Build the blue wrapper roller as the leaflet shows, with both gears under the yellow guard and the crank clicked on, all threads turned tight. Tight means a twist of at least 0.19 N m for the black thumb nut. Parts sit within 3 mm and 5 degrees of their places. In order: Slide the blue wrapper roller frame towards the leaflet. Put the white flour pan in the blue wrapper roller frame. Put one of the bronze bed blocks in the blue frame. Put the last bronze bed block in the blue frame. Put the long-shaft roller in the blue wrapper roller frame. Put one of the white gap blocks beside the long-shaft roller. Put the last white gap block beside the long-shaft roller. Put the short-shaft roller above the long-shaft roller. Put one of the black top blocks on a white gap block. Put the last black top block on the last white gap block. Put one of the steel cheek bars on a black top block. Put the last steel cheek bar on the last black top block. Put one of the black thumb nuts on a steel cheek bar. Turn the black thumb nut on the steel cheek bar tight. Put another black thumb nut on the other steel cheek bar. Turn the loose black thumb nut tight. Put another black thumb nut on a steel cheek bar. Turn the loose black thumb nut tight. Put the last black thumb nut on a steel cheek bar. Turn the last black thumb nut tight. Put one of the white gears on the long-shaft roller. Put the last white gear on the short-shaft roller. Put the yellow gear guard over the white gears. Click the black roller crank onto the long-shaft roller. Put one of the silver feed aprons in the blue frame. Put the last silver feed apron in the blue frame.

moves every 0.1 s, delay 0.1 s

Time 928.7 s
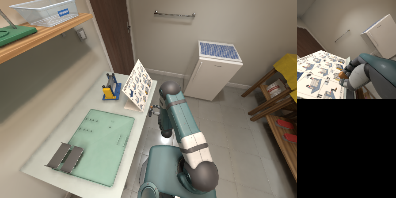C554 R504684357420514558559500581013t515532624i521560625m505560625e522595325

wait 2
B500500496
B500500485
B500500476
R501500500 B500500477
hold
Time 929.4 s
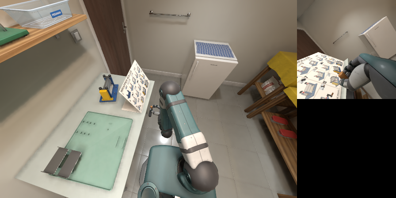C554 R504684357420514558559500581013t515532624i521560625m505560625e521595325

Rt504523492m500493498 B504500498
B509500501
B515500501
B521500501
B527500501
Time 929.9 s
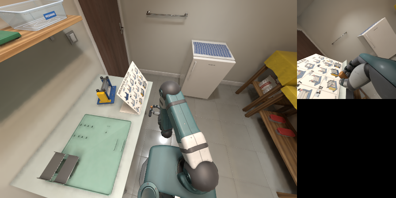C554 R504684357420514558559500581013t515533624i521561625m504560626e522595324

B532500500
B536500500
B541500500
B546500500
B551500500
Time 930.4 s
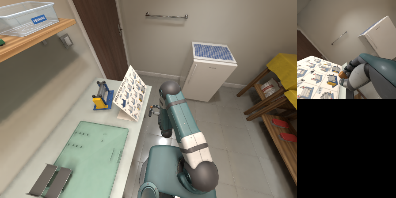C554 R504684357420514558559500581013t515533624i521561625m504560626e522595323

B556500500
B559500500
B562500500
B566500500
B569500500
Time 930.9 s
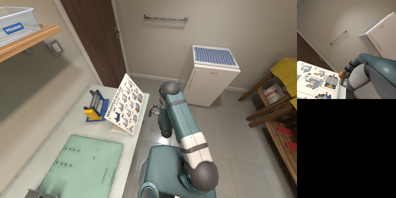C554 R504684357420514558559500581013t515533624i521561625m504560626e522595322

B572500500
B573500500
B575500500
B576500500
B577500500
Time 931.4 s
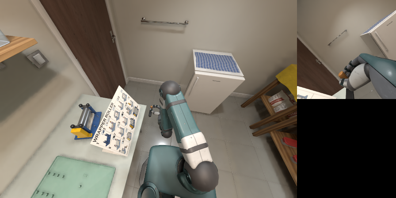C554 R504684357420514558559500581013t515533624i521561625m504560626e522595321

B577500500
B578500500
B577500500
B577500500
B576500501
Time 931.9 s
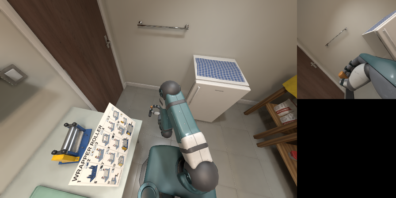C554 R504684357420514558559500581013t515533624i521561625m504560626e522595321

B574500501
Rt503522492m500492497 B571500500
B569500500
B566500500
B563500500
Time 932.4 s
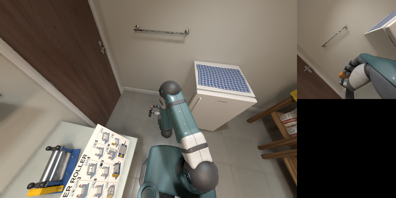C554 R504684357420514558559500581013t515532624i521561625m504560626e522595322

B560500500
B556500500
B552500500
B547500500
B543500500
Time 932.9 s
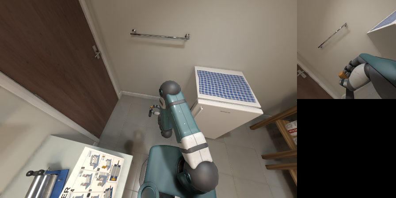C554 R504684356420514558559500581013t515532624i521561625m504560626e522595322

B538500500
B533500500
B527500500
B522500500
B516500500
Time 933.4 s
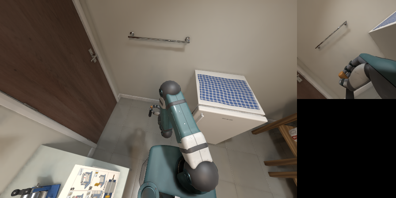C554 R504684356420514558559500581013t515532624i521561625m504560626e522595324

B510500500
B505500500
B503500503
B506500510
B511500518
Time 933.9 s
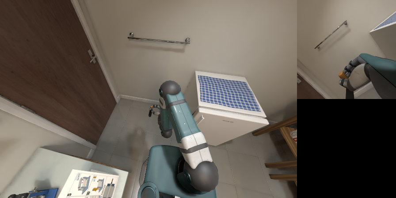C554 R504684357420514558559500581013t515532624i521561625m504560626e523595325

B516501527
R499500500 B521501535
B526501542
B530501548
R500500501500500500500 B534502556
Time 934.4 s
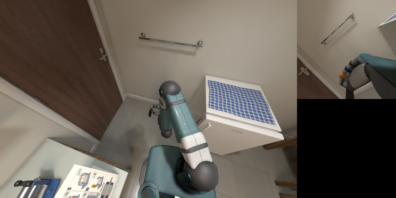C554 R504684357420514558559500581013t515532624i521561625m504560626e523595324

R499500500 B538502562
B542503567
B545503572
B548503576
B550504579
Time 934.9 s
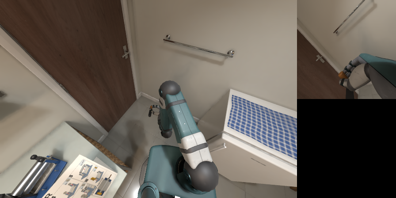C554 R503684356420514558559500581013t515532624i521561625m504560626e524595323

B551504584
R499500500 B552504584
B553504585
B554505587
B553505586
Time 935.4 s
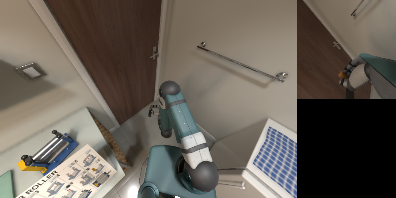C554 R503684356420514558558500581013t515532624i521561625m504560626e524595323

B552504583
B551504580
B549504579
B547504576
B544504570
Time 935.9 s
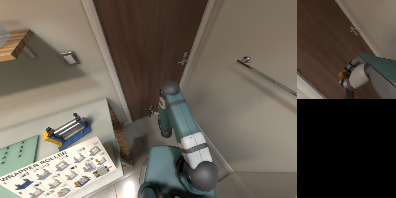C554 R503684356420514558558500581013t515532624i521561625m504560626e524595323

B541503565
B538503559
B534502553
R500500500 B529502546
B524502539
